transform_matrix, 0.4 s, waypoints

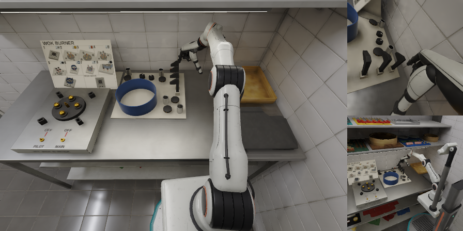R 886 -32 104, 4 -3 -100, 78 62 1, 125, tips 19 -41 163, 21 148 176, 8 61 106, -14 57 94, -30 56 85. Base. Camera 18 147 711, 60 -6 -80, -10 -100 0
matrix: -0.621 0.783 0.041 0.886 0.782 0.622 -0.028 -0.032 -0.048 0.014 -0.999 0.104; gripper: 0.125; thumb: 0.019 -0.041 0.163; index: 0.021 0.148 0.176; middle: 0.008 0.061 0.106; ring: -0.014 0.057 0.094; little: -0.030 0.056 0.085
base: 0.000 0.000 0.000

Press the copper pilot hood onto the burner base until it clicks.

matrix: -0.700 0.690 0.185 0.914 0.592 0.705 -0.390 0.048 -0.399 -0.164 -0.902 0.116; thumb: 0.019 -0.040 0.164; index: 0.021 0.149 0.176; ring: -0.014 0.057 0.093
base: 0.000 0.000 -0.001
